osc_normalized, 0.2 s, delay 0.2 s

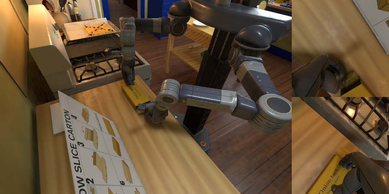R 460 -118 977, 5 60 -80, -4 -80 -60, 60, tips 15 9 124, 21 84 126, 4 85 125, -13 85 122, -27 87 109. L 474 76 939, -5 -84 -55, -4 -55 84, 13, tips 15 -33 124, 21 -60 125, 4 -61 125, -13 -61 121, -27 -64 110. Base. Camera 756 466 1499, -41 -59 -69, -83 55 2

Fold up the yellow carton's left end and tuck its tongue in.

[0.000, 0.000, 0.000, 0.000, 0.000, 0.000, -0.56, 0.000, 0.000, 0.000, 0.000, 0.000, 0.000, 0.000, 0.000, 0.000, 0.000, 0.000, 0.000, 0.000, 0.000, 0.000, -0.004, -0.013, -0.050, 0.019, -0.003, 0.000, 0.73, 0.000, 0.000, 0.000, 0.000, 0.000, 0.000, 0.000, 0.000, 0.000, 0.000, 0.000, 0.000, 0.000, 0.000, 0.000, 0.000, 0.000, 0.000]
